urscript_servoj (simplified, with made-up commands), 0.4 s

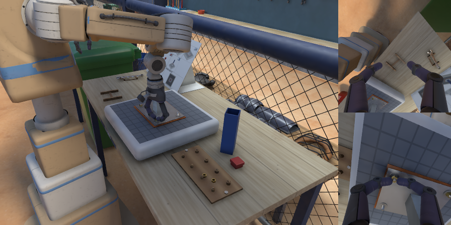R joints 83 36 -107 109 -72 -13 63, 329 -252 81, 0 0 -100, -15 99 0, 7, tips 0 -12 130, 0 11 131. L joints 114 53 -104 134 -84 14 23, 293 311 251, 0 -1 -100, 84 55 0, 57, tips 0 37 146, 0 -36 146. Torso joints 562. Base. Camera -156 -947 599, 54 68 -50, 78 -62 -1
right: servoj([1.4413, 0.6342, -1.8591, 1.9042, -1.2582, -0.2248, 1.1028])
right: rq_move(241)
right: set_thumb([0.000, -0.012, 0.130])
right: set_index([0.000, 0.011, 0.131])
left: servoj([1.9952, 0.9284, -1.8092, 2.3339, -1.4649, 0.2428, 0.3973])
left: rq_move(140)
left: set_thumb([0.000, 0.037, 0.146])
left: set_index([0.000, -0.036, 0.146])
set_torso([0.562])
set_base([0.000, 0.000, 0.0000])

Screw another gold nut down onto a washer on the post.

right: servoj([1.4679, 0.6309, -1.9035, 1.9070, -1.2254, -0.2121, 1.3712])
right: rq_move(236)
right: set_thumb([0.000, -0.015, 0.130])
right: set_index([0.000, 0.014, 0.131])
left: set_index([0.000, -0.037, 0.146])
